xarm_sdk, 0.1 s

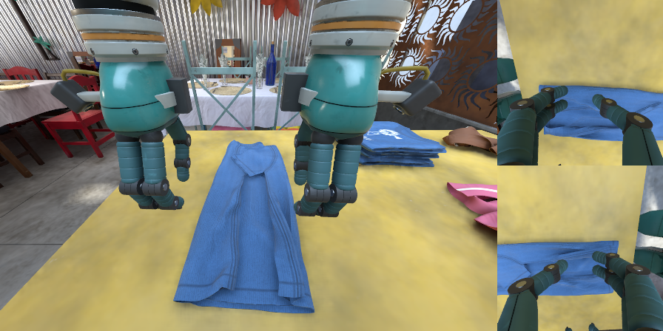R 356 -75 909, 0 2 -100, -100 3 0, 36, tips 0 -27 145, 12 26 147, -12 26 146. L 370 102 904, 0 0 -100, 100 -4 0, 36, tips 0 27 145, 12 -26 147, -12 -26 146. Base. Head 0 35. Camera 196 0 1058, 82 0 -57, 0 -100 0
right.set_servo_cartesian([356.5, -74.8, 909.0, 180.0, 1.0, -91.8])
right.set_gripper_position(241)
right.move_thumb(0.0, -27.0, 145.4)
right.move_index(11.5, 25.9, 146.5)
right.move_middle(-11.5, 25.8, 146.4)
left.set_servo_cartesian([370.3, 101.7, 904.1, -179.9, -0.1, 87.9])
left.set_gripper_position(242)
left.move_thumb(0.0, 26.9, 145.3)
left.move_index(11.5, -26.0, 146.6)
left.move_middle(-11.5, -26.1, 146.4)
base.move(0.0, 0.0, 0.0)
head.move(0.0, 34.9)

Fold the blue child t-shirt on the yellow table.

right.set_servo_cartesian([331.8, -67.8, 895.7, 180.0, 1.0, -92.2])
right.move_thumb(0.0, -27.6, 145.3)
right.move_index(11.5, 26.0, 146.5)
right.move_middle(-11.5, 25.9, 146.4)
left.set_servo_cartesian([341.9, 89.1, 890.5, -179.6, -0.1, 87.3])
left.set_gripper_position(240)
left.move_thumb(0.0, 26.2, 145.3)
left.move_index(11.5, -25.5, 146.6)
left.move_middle(-11.5, -26.2, 146.3)
base.move(-0.2, -0.1, 0.0)
